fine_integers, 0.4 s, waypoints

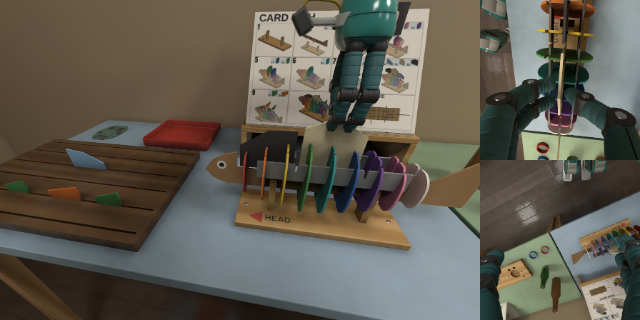R 316 -196 485, 0 0 -100, 0 100 0, 126, tips 0 -75 146, 12 74 147, -12 74 147. L 492 67 184, -8 -3 -100, 93 37 -8, 10, tips 0 14 146, 12 -13 146, -12 -13 146. Base. Head 32 32. Camera 184 47 283, 72 44 -53, 52 -85 0
31644,-19587,48455,17,31373,-21,12610,0,-7489,14558,1152,7363,14674,-1151,7363,14674,49161,6664,18440,-17390,-25603,1111,950,0,1387,14556,1151,-1268,14639,-1151,-1279,14641,0,0,0,5523,5596

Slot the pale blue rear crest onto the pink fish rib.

31650,-19594,48449,17,31373,-21,12610,0,-7487,14560,1151,7360,14675,-1152,7360,14675,47894,10741,21006,-17383,-25601,1111,943,0,1368,14549,1152,-1302,14635,-1151,-1292,14637,13,6,-1,5502,5584
